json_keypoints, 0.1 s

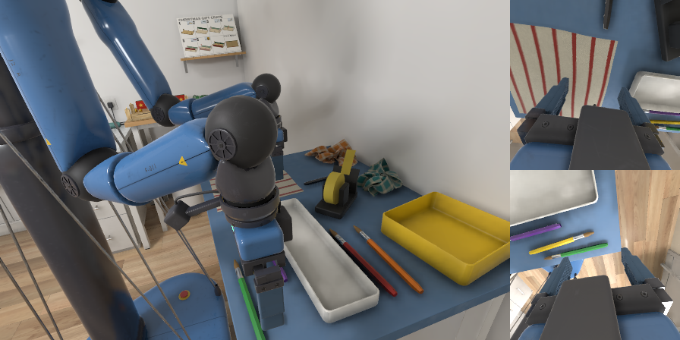R 318 -430 97, 0 0 -100, 0 -100 0, 94. L 460 -32 80, 0 0 -100, 0 -100 0, 94. Base. Camera 275 -688 397, 18 89 -42, 97 -24 -10
{"right": {"points": [317.8, -430.1, 217.2, 318.0, -373.1, 97.2, 317.9, -487.1, 97.2]}, "left": {"points": [460.2, -31.8, 200.3, 460.2, -88.8, 80.3, 460.2, 25.2, 80.3]}, "base": [0.0, 0.0, 0.000]}

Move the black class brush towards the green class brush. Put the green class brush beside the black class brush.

{"right": {"points": [317.7, -429.5, 216.1, 316.4, -372.5, 96.2, 319.2, -486.5, 96.1]}, "left": {"points": [460.2, -31.8, 199.8, 460.7, -89.0, 79.9, 460.7, 25.0, 79.7]}, "base": [-0.1, 0.0, 0.000]}
